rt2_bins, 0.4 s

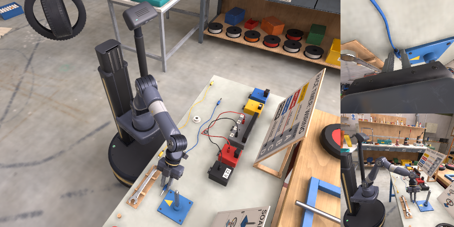R 578 -291 17, 12 -49 -87, 97 24 0, 21. Base. Camera 969 -606 1059, -49 46 -74, 72 70 -4

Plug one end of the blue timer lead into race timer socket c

0 127 128 125 127 128 128 255 128 128 128
